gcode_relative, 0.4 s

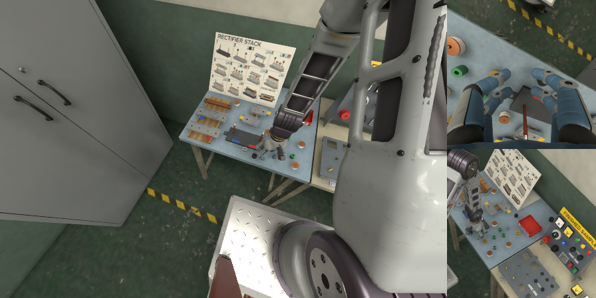R 556 118 871, 0 1 -100, -45 89 0, 33, tips 18 -25 146, 18 24 146, -18 25 147, -18 -25 146. Camera 187 210 1501, 46 15 -88, 31 -95 0

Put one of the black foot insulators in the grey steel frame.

G91 G1 X-11.8 Y27.5 Z-0.2 A0.2 B0.0 C-15.0 S33.6
